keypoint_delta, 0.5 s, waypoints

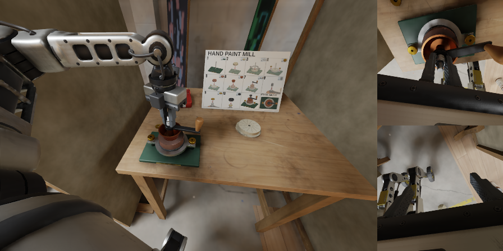R 441 258 -35, 0 100 0, 91 0 -42, 110. L -64 267 315, 0 100 0, 87 0 -50, 17. Base. Head 25 42. Camera 413, 0 67 74, 100 0 0

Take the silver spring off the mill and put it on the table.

L500468500497499503504499499 B500500500 E500500
